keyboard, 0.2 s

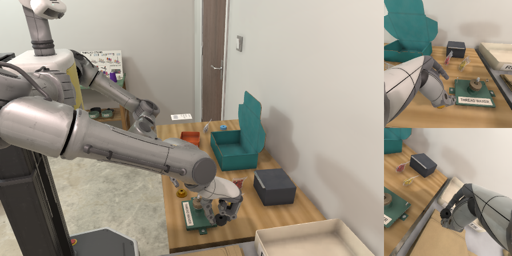R 70 485 497, 0 100 1, 98 0 21, 14, tips 15 30 134, 17 72 135, 7 49 68, -11 46 60. L -29 556 753, 30 81 -51, -87 1 -49, 32, tips 13 -17 134, 16 -84 135, 7 -47 80, -11 -44 71. Base. Camera 636, 0 42 91, 100 1 0

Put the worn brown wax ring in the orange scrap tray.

R> x14 thumb 0 0 1 L> d16 r8 s21 i1 e7 j1
